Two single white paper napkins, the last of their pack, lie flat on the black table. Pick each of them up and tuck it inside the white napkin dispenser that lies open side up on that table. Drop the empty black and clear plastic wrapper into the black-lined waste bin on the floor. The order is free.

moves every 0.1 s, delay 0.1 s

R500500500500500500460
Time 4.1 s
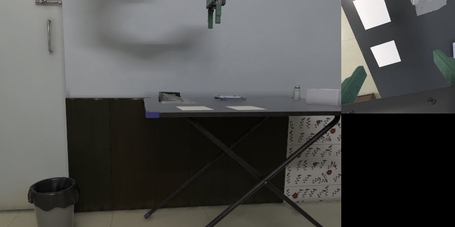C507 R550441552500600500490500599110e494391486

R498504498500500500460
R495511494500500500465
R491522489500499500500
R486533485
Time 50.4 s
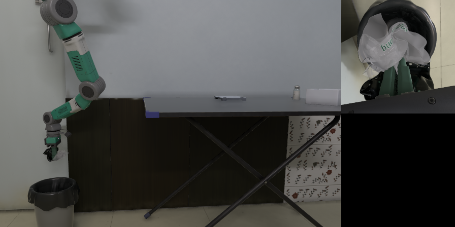C507 R343617611500600499514499401002e405511573

R495548502
R499539501501500500500
R500526501
R501513502
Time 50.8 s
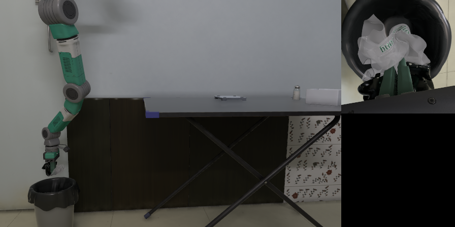C507 R342634611500600500514500401002e389512575

hold
hold
hold
hold
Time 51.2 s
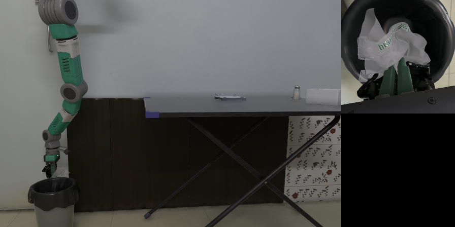C507 R342635611500600500514500401002e388512575

hold
hold
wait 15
R500500500500500500540
R500500500500500500540
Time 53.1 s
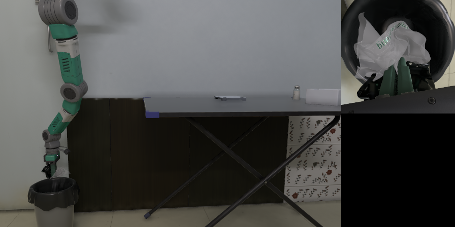C507 R342635611500600500513500401002e388512575

R500500500500500500540
R500500500500500500540
R500500500500500500540
R500500500500500500540
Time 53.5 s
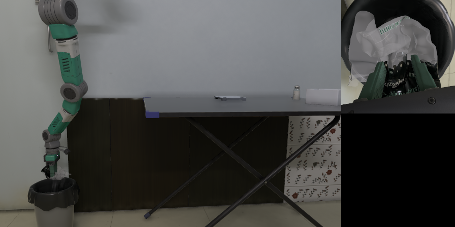C507 R342635611500600500513500401054e388512575

R500500500500500500535
hold
hold
R500494500
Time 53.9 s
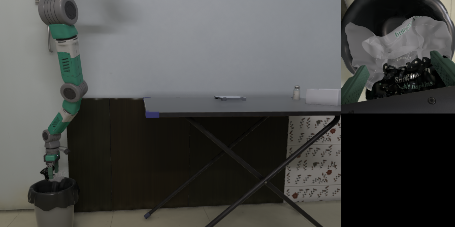C507 R342635611500600500513500401100e388512575

R500486501e517500498
R500475501e526500496
R500465501e531499494
R500462500
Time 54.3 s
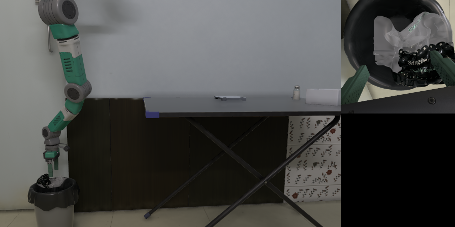C507 R342627612500600501514501401100e398512573

R500462499
R501469500
R501479499
R500489499
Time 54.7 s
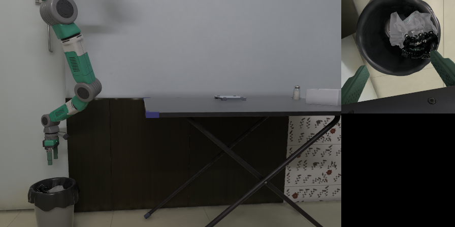C507 R342612611500600501513501401100e407511572

R499496500
hold
R500500500
hold
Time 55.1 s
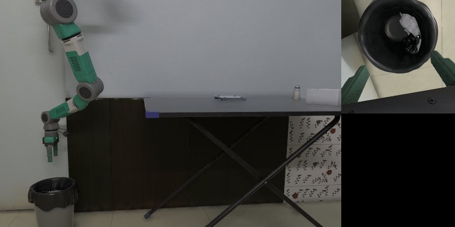C507 R342610611500600500513500401100e408511572

hold
hold
hold
hold
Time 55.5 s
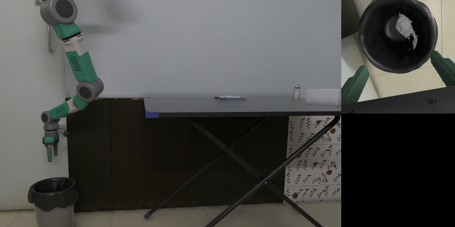C507 R342610611500600500513500401100e408511572

hold
hold
hold
hold
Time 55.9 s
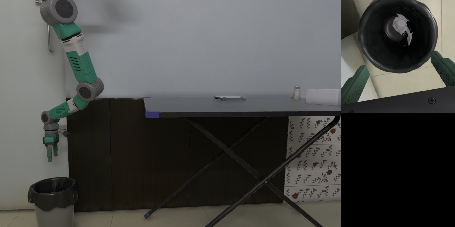C507 R342610611500600500513500401100e408511572

hold
hold
hold
hold
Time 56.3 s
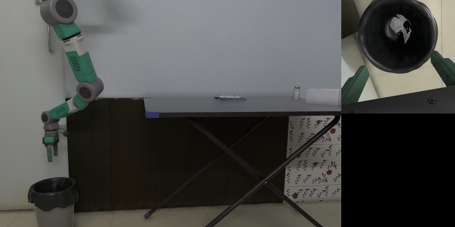C507 R342610611500600500513500401100e408511572

hold
hold
hold
hold
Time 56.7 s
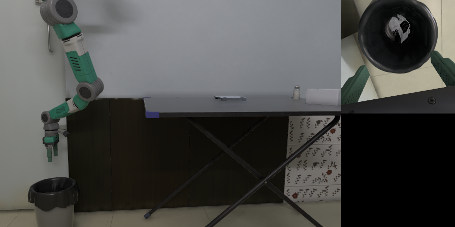C507 R342610611500600500513500401100e408511572

hold
hold
hold
hold
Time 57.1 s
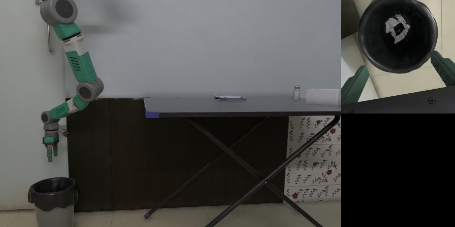C507 R342610611500600500513500401100e408511572

hold
hold
hold
hold
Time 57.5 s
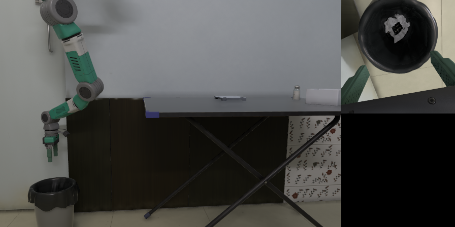C507 R342610611500600500513500401100e408511572

hold
hold
hold
hold
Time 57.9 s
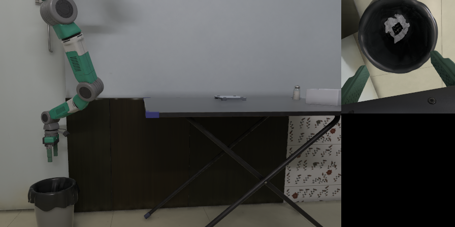C507 R342610611500600500513500401100e408511572

hold
hold
hold
hold
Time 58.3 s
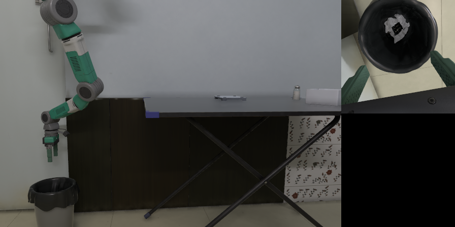C507 R342610611500600500513500401100e408511572

hold
hold
hold
hold
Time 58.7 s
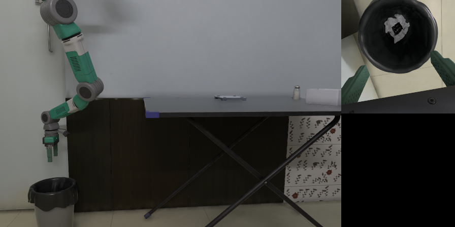C507 R342610611500600500513500401100e408511572

done
